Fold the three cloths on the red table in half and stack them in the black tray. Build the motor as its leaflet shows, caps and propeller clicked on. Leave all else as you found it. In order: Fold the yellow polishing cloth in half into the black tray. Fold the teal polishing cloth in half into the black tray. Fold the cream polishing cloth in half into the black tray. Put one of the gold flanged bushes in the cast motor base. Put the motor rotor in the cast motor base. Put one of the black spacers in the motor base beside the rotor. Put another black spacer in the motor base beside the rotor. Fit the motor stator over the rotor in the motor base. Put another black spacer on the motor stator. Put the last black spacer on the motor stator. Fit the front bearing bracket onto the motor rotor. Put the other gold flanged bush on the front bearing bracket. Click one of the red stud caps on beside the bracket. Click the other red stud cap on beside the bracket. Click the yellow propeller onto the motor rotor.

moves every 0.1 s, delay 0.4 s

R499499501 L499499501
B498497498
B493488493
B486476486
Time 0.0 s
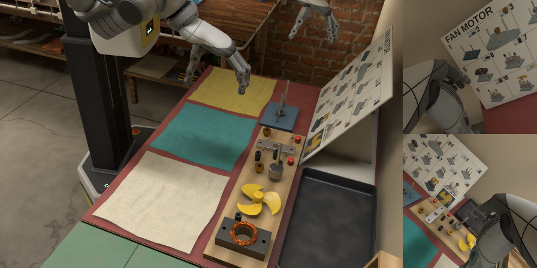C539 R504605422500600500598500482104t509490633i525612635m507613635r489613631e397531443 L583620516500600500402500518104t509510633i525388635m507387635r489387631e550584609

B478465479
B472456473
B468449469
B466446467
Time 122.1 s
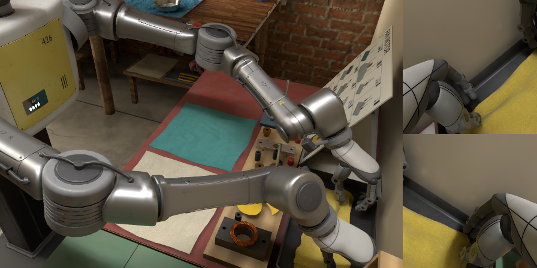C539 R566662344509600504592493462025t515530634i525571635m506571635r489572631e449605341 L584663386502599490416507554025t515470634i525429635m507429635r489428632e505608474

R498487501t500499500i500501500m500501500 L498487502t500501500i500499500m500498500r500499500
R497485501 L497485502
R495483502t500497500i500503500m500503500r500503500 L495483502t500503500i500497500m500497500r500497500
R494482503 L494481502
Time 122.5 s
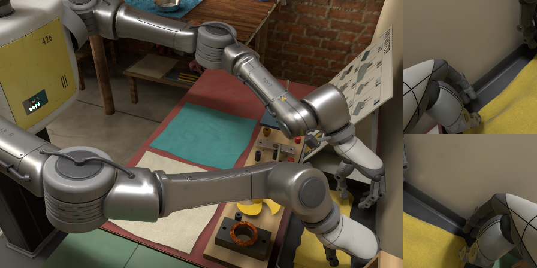C539 R567659344509600504592493462026t515530634i525572635m506572635r489573631e449604342 L585659386502599490416507554025t515470634i525428635m507429635r489428632e505606473

R493482502t499497500i500503500m500503500r500503500e498488497 L493482503t500503500i500497500m499498500r500497500
R492483503t500497500i500502500m500502500r500502500e498489496 L492483504t500503500i500497500m499497500r500497500e502490504
R492485504t499497500i500503500m500503500r500503500 L492486504
R493489503t499497500i500503500m500503500r500503500 L493488504t499503500i500497500m500497500r500497500
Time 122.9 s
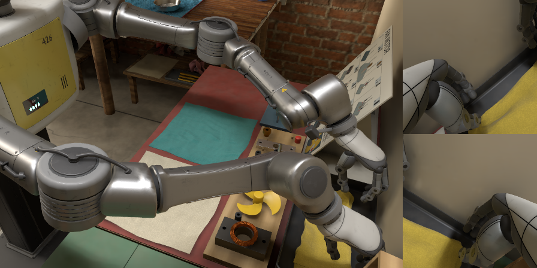C539 R567654344509600504592493462028t515529634i525573635m506573635r489573631e449601340 L584654386502599490416507553028t515471634i525427635m507427635r489427632e505604475

R495493502 L494494502
R497496501
hold
hold
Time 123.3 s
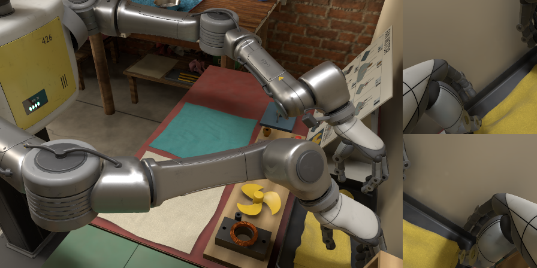C539 R564647345509600504592493462036t514525634i525577635m506577635r489578631e447596337 L581647387502599490416507554036t514475634i525423636m506423635r489423632e507599479

hold
R500500501 L499500501
R501501502t500501500i500499500m500499500r500499500 L499501501501500500500t500499500i500501500m500501500r500501500
R502504503 L500503502
R503505504500499501500t500502500 L501505502t500498500i500502500r500502500
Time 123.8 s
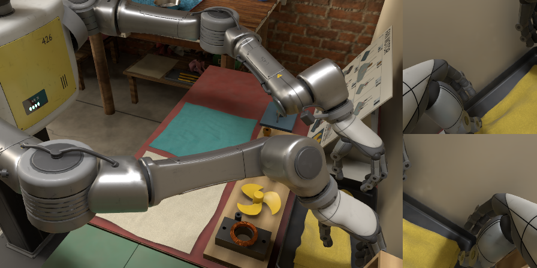C539 R563646345509600504592493462039t514523634i525579635m506579635r489579631e446595336 L581646387502599490416507554039t514477634i525421636m506422635r489421632e507599480

R505507505t500503500i500499500r500499500 L502507502501500501500t500496500i500502500
R506508506500499501500t501509499i500496500m500498500r500497500 L502508502t501490498i499505499m500502499r500503500
R506510504500499501500t500501500i500498500m500497500 L502509502t500499500i500502500m500502500
R505510505500499501500t500503500i500498500m500499500r500497500 L501510502501499501500t500496499i500503499r500503500
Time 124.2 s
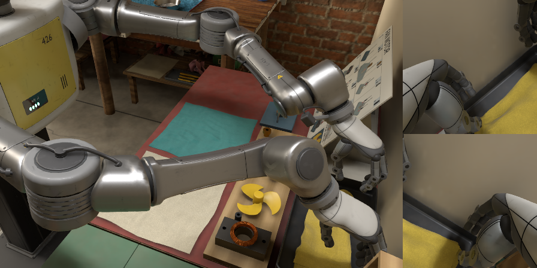C539 R564647346509600504592493462038t514524634i525578635m506578635r489578631e447596337 L581647388502600491416507554038t514476634i525422636m506423635r489422632e507599480

R504510504500499501500t500508498i499495499m500497499 L501510502t499503501i500500501m500500501
R504510504500499501500t500501500i500497500m500498500r500498500 L501510501t500500501i500502500m500503500r500502500
R503510503499498501500t500501500i500499500m500499500 L501511501501500500500t500498500m500501500
R501511503t500504499i500498499m500498500r500498500 L500511501502499501500t501490498i500506499m500504499r500502500
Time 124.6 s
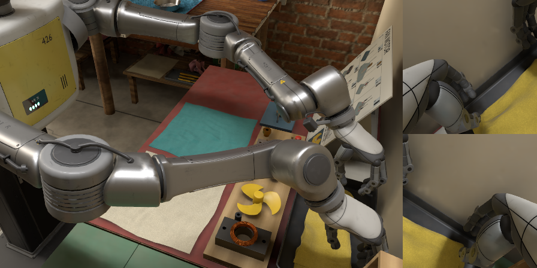C539 R567651348507600504593495464030t515529634i525575635m506576635r489575631e450598342 L583652388501600492416505554029t515470633i525426635m506424635r489425632e506601478

R500511502500499501500t500498501i500500501m500498501 L499511501t500499500i500501500m500502500
R499511501t500502500i500499500m500499500 L498511501t500496499i500502499
R498510501t500508498i500495499m500498499 L498512501t499505501i500498500
R498511501t500497500i501500500m500499500 L498511501
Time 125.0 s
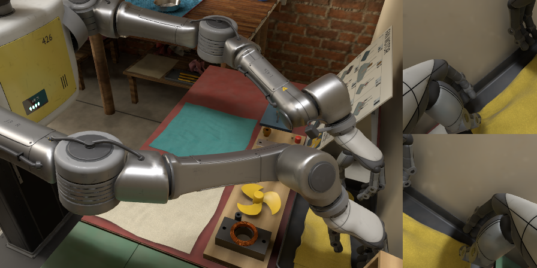C539 R569656349505600504594497466026t515531634i525572635m506574635r489573631e453601347 L584656389500600493415503553027t515470634i525428635m506426635r489427632e505603476

R498512500t499495501i500501501 L498511500
R497512500i500503501 L498511501
R497510500 L498510501
R498507501 L498508501
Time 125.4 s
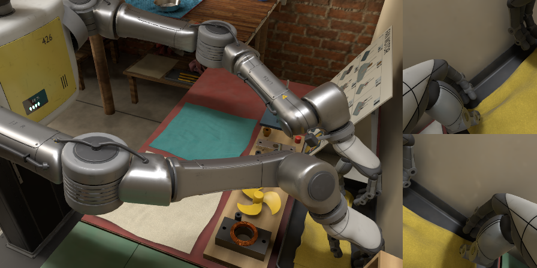C539 R570661349504600504594498466017t516537633i525569634m506572634r489572631e454604350 L584662389499600494415502552023t516467634i525429635m506428635r489428632e505606474

R498505501 L498505501
R497503501 L498504501
R498503501m500501500
hold
